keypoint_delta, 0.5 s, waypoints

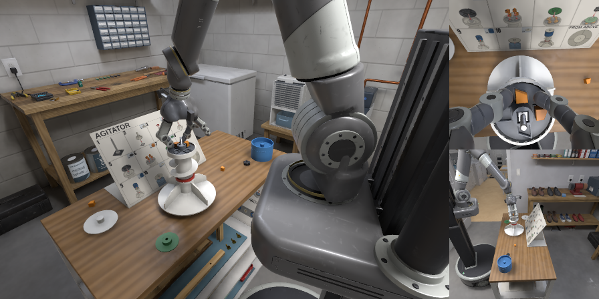R -167 358 702, -19 96 21, 70 -2 72, 27, tips 0 -27 175, 30 113 166, 0 23 178, -30 114 165. Base. Camera 605, -1 49 87, 100 1 0

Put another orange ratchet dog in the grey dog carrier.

R512457522504503502521503497t500499500i500512491m500502500r500509493 B500500500
